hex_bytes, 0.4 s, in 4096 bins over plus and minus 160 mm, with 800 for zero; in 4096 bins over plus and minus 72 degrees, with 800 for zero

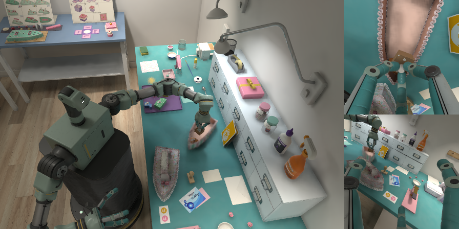R -178 1030 352, 88 7 48, 47 12 -88, 142, tips 0 -82 147, 71 41 147, -71 41 147. L 220 1183 910, 0 100 0, 99 0 17, 9, tips 0 12 146, 11 -7 146, -12 -7 146. Base. Camera 1304, 3 76 65, 100 -3 0

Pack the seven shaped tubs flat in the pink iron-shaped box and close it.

8017FB7FB8008008000008008008008008008008008008007E380F7FF800800800FFF8008248198257E68257D07E8823800800800
